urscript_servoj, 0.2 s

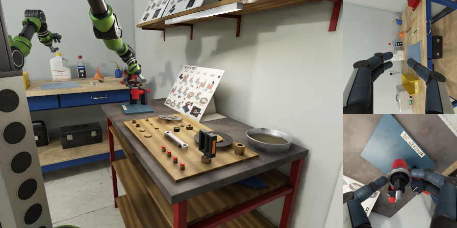R joints -18 46 33 -36 -96 -65, 670 -92 982, 0 0 -100, 9 100 0, 44, tips 0 -33 129, 12 28 130, -12 29 131. L joints 20 8 124 0 -99 0, 611 414 1240, 89 33 -30, -29 -10 -95, 30, tips 0 24 145, 12 -23 146, -12 -23 146. Torso joints 802. Base. Camera -504 -705 1223, 91 29 -30, 30 -95 1
servoj([-0.3209, 0.8019, 0.5746, -0.6312, -1.6726, -1.1273]) # right
rq_move(166) # right
set_thumb([0.000, -0.033, 0.129]) # right
set_index([0.012, 0.028, 0.130]) # right
set_middle([-0.012, 0.029, 0.131]) # right
servoj([0.3483, 0.1377, 2.1617, -0.0027, -1.7331, -0.0027]) # left
rq_move(195) # left
set_thumb([0.000, 0.024, 0.145]) # left
set_index([0.012, -0.023, 0.146]) # left
set_middle([-0.012, -0.023, 0.146]) # left
set_torso([0.802])
set_base([0.000, 0.000, 0.0000])

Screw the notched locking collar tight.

servoj([-0.3313, 0.6428, 0.8700, -0.6969, -1.5237, -1.5345]) # right
rq_move(161) # right
set_thumb([0.000, -0.033, 0.131]) # right
set_index([0.012, 0.031, 0.131]) # right
set_middle([-0.012, 0.031, 0.131]) # right
servoj([0.3493, 0.1357, 2.1658, -0.0019, -1.7345, -0.0033]) # left
rq_move(194) # left
set_base([0.000, 0.000, -0.0004])
